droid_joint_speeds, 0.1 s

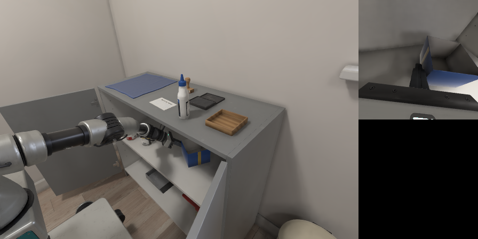R joints -7 101 39 39 58 -58 110, 787 81 26, 66 -49 -57, -52 -84 11, 0. Torso joints 20. Camera 199 -533 730, 57 65 -51, 72 -69 -7

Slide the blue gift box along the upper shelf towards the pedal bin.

[0.34, -0.17, -0.15, 0.48, -0.23, 0.09, 0.27, 1.00, 0.000]
